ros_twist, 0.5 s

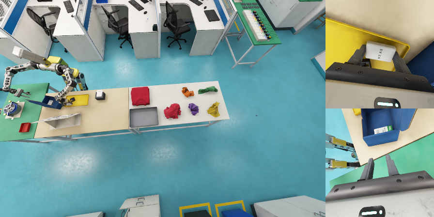R 475 -258 151, 0 71 -71, 100 0 1, 32. L 476 228 18, 0 0 -100, 31 -95 0, 71. Base. Camera 942 1683 1682, -34 -1 -94, -13 99 4

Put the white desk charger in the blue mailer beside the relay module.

right_twist: {linear: {x: 0.000, y: 0.000, z: 0.000}, angular: {x: 0.00, y: 0.00, z: 0.00}}
right_gripper: {position: 0.032}
left_twist: {linear: {x: -0.001, y: -0.002, z: 0.090}, angular: {x: 0.00, y: 0.00, z: 0.00}}
left_gripper: {position: 0.065}
cmd_vel: {linear: {x: 0.000, y: 0.000}, angular: {z: 0.000}}
